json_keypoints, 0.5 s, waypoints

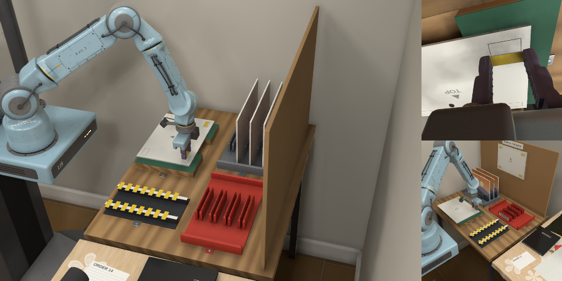R 523 218 66, 1 0 -100, 0 -100 0, 33. Base. Camera 1089 -1114 1181, -27 75 -60, 95 31 -4
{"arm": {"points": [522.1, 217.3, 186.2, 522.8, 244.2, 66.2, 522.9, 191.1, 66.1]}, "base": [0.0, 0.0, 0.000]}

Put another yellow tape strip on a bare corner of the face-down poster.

{"arm": {"points": [521.0, 217.7, 166.5, 522.0, 249.6, 46.6, 521.5, 186.4, 46.4]}}
